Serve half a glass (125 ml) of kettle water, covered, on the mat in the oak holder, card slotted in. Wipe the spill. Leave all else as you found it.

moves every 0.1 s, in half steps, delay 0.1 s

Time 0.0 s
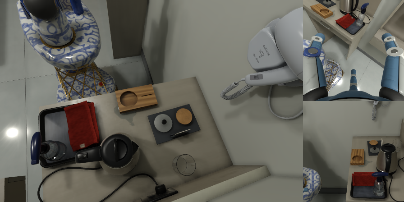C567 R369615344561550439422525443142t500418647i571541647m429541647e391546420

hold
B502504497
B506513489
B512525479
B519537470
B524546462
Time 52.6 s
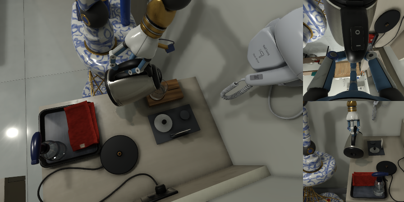C567 R495608317462591484474473407013t500493645i504502645m471516645e464541386

R500492500498500498500t504530477m517489492
R498494500498498498500t504530477
R498494500498496500500t504530477
Rt504530477
Rt504530477
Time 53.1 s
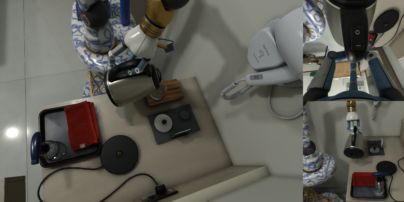C567 R495608317462591482476471407013t500493645i504502645m471516645e463541387

Rt504530477
Rt504530477
Rt504530477
Rt504530477
Rt504530477
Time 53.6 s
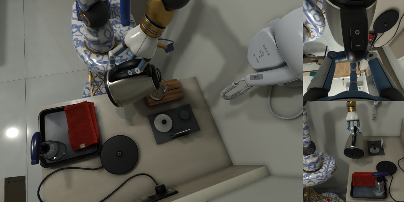C567 R495608317462591482476471407013t500493645i504502645m471516645e463541387

Rt504530477i471473465
Rt504530477
Rt504530477
Rt504530477
Rt504530477m517489493
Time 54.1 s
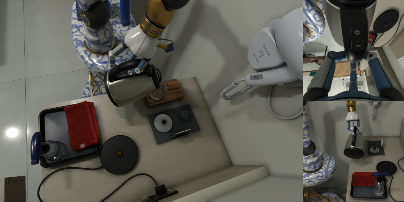C567 R495608317462591482476471407013t500493645i504502645m471516645e463541387

Rt504530477
R498494502t504530477
Rt504530477
Rt504530477
Rt504530477
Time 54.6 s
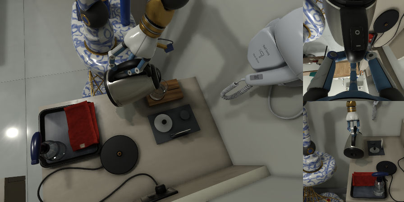C567 R494608317462591482476471407013t500493645i504502645m471516645e463541387

Rt504530477
Rt504530477
Rt504530477
Rt504530477
Rt504530477
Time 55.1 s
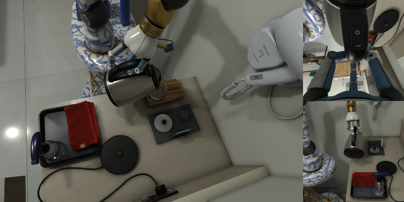C567 R494608317462591482476471407013t500493645i504502645m471516645e463541387

Rt504530477
Rt504530477
Rt504530477
Rt504530477
Rt504530477
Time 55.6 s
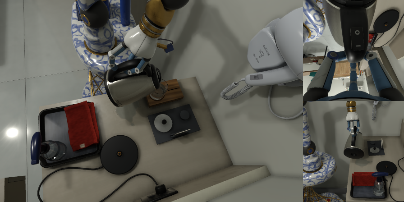C567 R494608317462591482476471407013t500493645i504502645m471516645e463541387

Rt504530477
Rt504530477
Rt504530477
R500492502498500500500t504530477
R500492502496500501500t504530477
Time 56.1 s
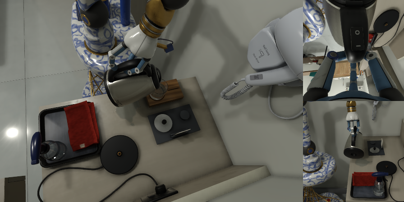C567 R494608317461590482476471407013t500493645i504502645m471516645e463541387

Rt504530477
R500494502498500498500t504530477
Rt504530477i471473464m518490492
Rt504530477
Rt504530477
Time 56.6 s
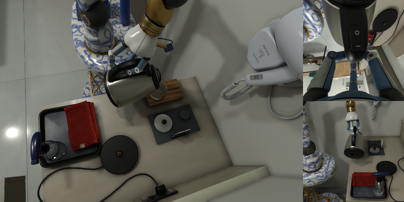C567 R494608317461590480476469408013t500493645i504502645m472516645e462540388

Rt504530477m517489493
Rt504531477i470473464m518489492
Rt504531477
Rt504531477
Rt504531476
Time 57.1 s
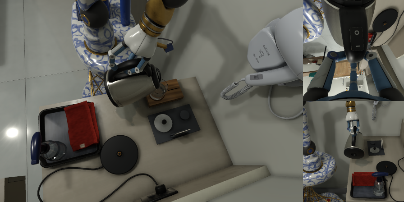C567 R494608317461590480476469408013t500493646i504502645m472517645e462540388

Rt504532476
Rt504532476
Rt504531476
Rt504531476
Rt504532476
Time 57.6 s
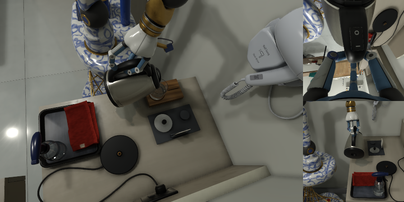C567 R494608317461590480476469408013t500493646i504502645m472517645e462540388

Rt504532476
Rt504532476
Rt504531476
Rt504532476
Rt504532476
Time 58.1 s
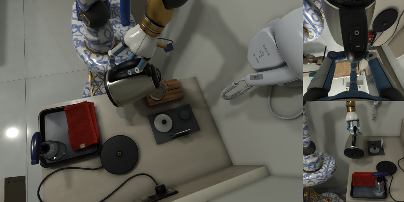C567 R494608317461590480476469408013t500493646i504502645m472517645e462540388

Rt504532476
Rt504532476
Rt504532476
Rt504532476
R498494500501500496500t504532476
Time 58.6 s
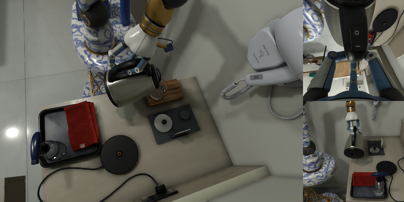C567 R494608317461590480476469408013t500493646i504502645m472517645e462540388

R494496499503500492500t504532476
R484500498506500483500t504532476
R475504497508502473500t504532476
R469506496509502466500t504532476
R467506495511500466500t504532476
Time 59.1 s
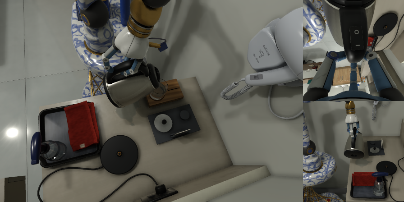C567 R491610317475595484471477407013t500493646i504502645m472517645e458540390

R465506495511500466500t504532476
R465506493511500464500t504532475m518488492
R458504492511500462500t504532475
R452498491509500462500t504532475e469502510
R449498485507502463500t504532475e478502501
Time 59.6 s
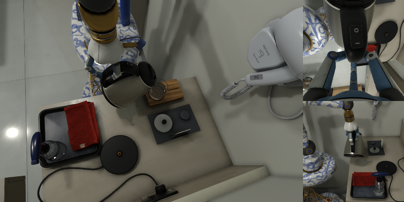C567 R482614315505600493467495406014t500493646i504502645m471517644e451541395

R452500472507500463500t504532475e500500484
R462504449507500465500t504532475e536496453
R473508421507500467500t504532475
R480512402508502469500t504532475
R483512397506500469500t504532475m519486493
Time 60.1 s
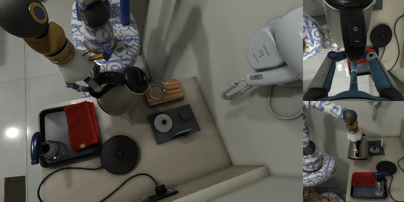C567 R473616302534594499467511406014t500493646i504502645m471518644e456540385

R483514397503500467500t504533475i470473465
R484512399505500467500t504533475m518485494
R484514399507500465500t504533475
R486516401507500465500t504533475
R485516405505502465500t504533474
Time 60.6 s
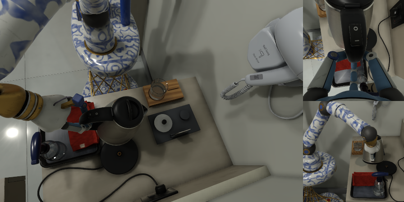C567 R469621275556583503472523407015t500494646i504502645m471519644e471553347

R487516405505502465500t504533474
R489512423506500469500t504533474i470472464
R492506447504500473500t504533474
R496498474t504533474e460532475
R499492494502502488500t504533474e477510493
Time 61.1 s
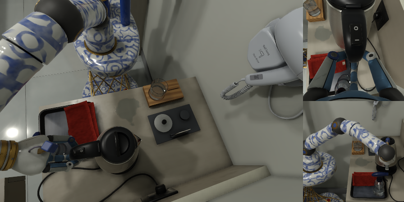C567 R466625254571570506477531408015t500494646i504502645m470519644e457575323

Rt504533474e488502500
Rt504533474
R500494502501500492500t504533474
Rt504533474
Rt504533474
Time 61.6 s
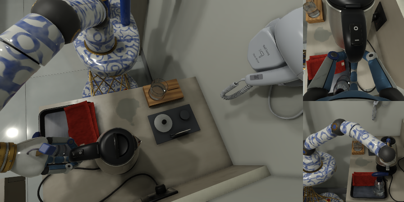C567 R466625254572569505477531408015t500494646i504502645m470519644e457575323

R502494500501498492500t504533473
R503498494501494492500t504533473
R508504485501484492500t504533473m518484494
R515512476503474490500t504533473e458578459
R515520476503476490500t504533473e454584462
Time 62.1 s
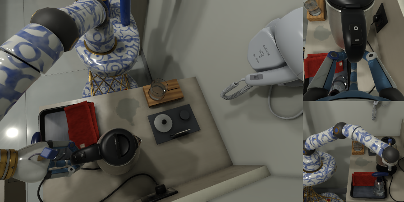C567 R467626251572569511485531406015t500494646i504502645m470519644e455579320

R508526485501486490500t504533473e468566472
R503524495501492490500t504533473e484544488
R502522500t504533473e491524495
R498518502t504533473e496512499
R499516504t504533473e496508501
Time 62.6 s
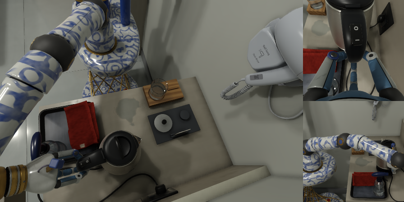C567 R469634248572567519496531405015t500494646i504502645m469519643e450593314

R501514504505500491500t504533473e496508501
R498510502t504533473e494510501
R498508502t504533473e494510501
R498506502t504533473e494510503
R501504504t504534473e494510503
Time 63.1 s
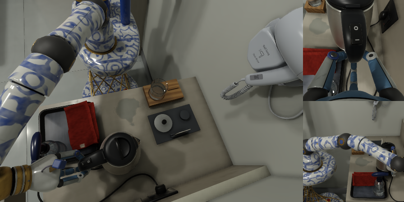C567 R469639248572567519496531405015t500494646i504502645m469519643e450593313

R499502504t504534473e494510503
R498498502503500492500t504534473e492508503
Rt504534472e490506501
Rt504534472i471472464e494506503
Rt504534472e494506503
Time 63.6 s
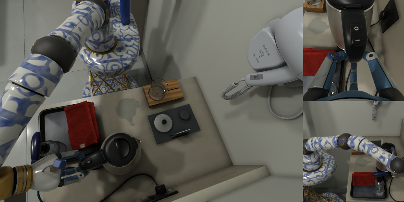C567 R469640248573566519496531405015t500494646i503503645m469519644e450593313

Rt504534472m518484495e496506503
Rt504534472e496506503
Rt504534472e496506503
Rt504534472e496506503
R501494504t504534472e497508505
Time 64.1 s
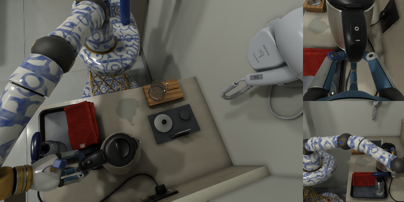C567 R469640248573566519496531405015t500494646i503503645m469519644e450593313

R501494506t504534472e499504506
Rt504534472e499500504
Rt504534472
Rt504534472
Rt504534472
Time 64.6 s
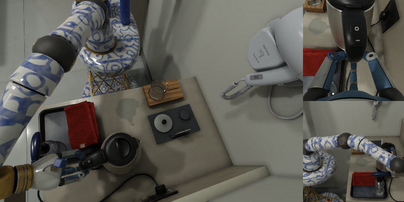C567 R469640248573566519496531405015t500494646i503503645m469519644e451593313

Rt504534472
Rt504534472
R498498502t504534472
R498500502t504534472
R501500504t504534472
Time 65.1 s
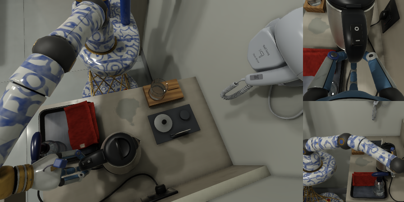C567 R469640248573566519496532405015t500494646i503503645m469519644e451593313

R501500504t504534472
R501500504t504534472
Rt504534472
R498494500t504534472
R500494502t504534472
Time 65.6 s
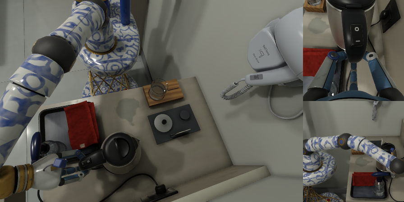C567 R469640248573566519496532405015t500494646i503503645m469519644e450594313

Rt504534472
Rt504534472
Rt504534472
Rt504534472
Rt504534471
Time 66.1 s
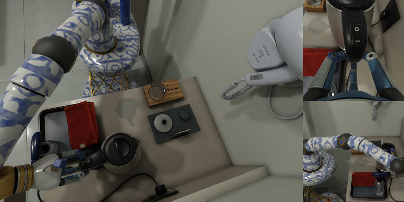C567 R469640248573565519496532405015t500494646i503503645m469519644e451593313

Rt504534471
R498496500t504534471
R496496499t504534472
R496498499t504534472
Rt504534472
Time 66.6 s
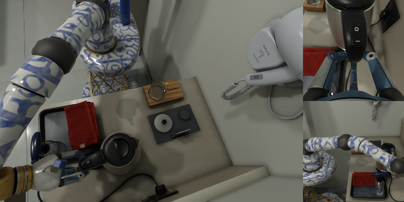C567 R469640248573566519496532405015t500494646i503503645m469519644e450594313

Rt504534472
R498496502t504534471
Rt504534471
Rt502522484i480479480m505495499
Rt500492498i507504501m484509502
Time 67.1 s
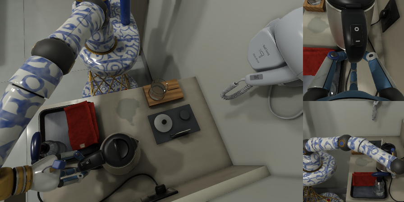C567 R469640248573566519496532405015t500494646i503503645m469519644e449595313

Rt500490498m483510502
Rt500490498i508504500m482511501
R500506502499500504500t500487499i508504499m487507498
Rt500481503i509504500m496502500
R502500502500500502500t500478504i511505502m501499501
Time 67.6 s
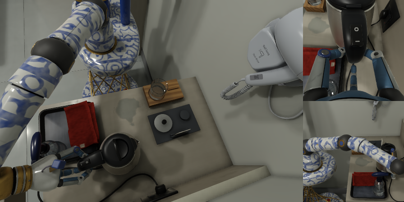C567 R469641248573566519496531405047t500479643i511508644m449530645e450595313

Rt500479502i512507502
Rt500487501i512507502m502498501
R500500500t500494500i512507501
Ri512507500
Ri512507500
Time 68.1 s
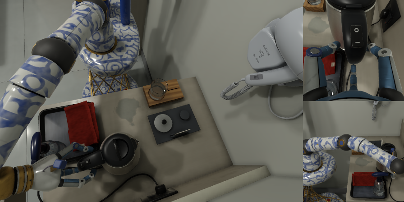C567 R469641248573566519496532405074t500455647i529517647m451528646e450595313

hold
hold
hold
Ri501500500
R500498498
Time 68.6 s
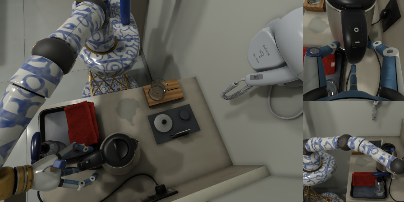C567 R469641248573566519496532405081t500455647i538523647m451528646e450595313

hold
R500500498
hold
hold
R496494499498496502500t500503500i498499500m505497500
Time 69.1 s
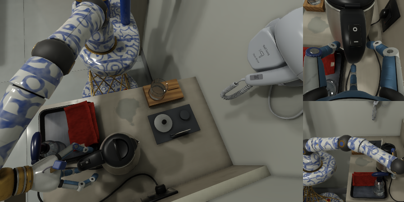C567 R469641248573566519496532405081t500455646i539522647m451528646e449596312

R494486499497494506500m509495500
R492476499498494512500m511494500
R494464499496498517500t500503500i495497499m503498500
R496452501497512519500t500510498i487493497m509495499
R499442504497526519500t500499500i501500500m503498500
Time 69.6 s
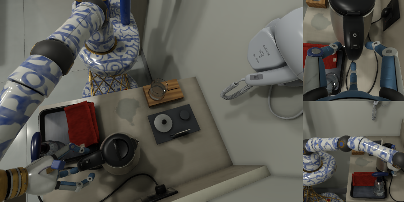C567 R467635247565573519495529405069t500459646i535520646m460523647e449596312

R499434506496534517500i504502501
R499430506496534515500t500495501
R508424513496532513500
R523422523495528511500i501501500
R546426538491518509500e559422573
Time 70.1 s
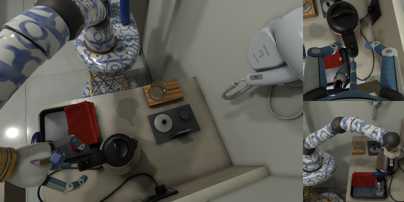C567 R468617249558582499464524410068t500458647i536520647m463521646e459573324

R566436551490508512500e563422588
R581456561488506512500e559424605
R586476569486506512500
R591490572484506514500
R589496570486504514500
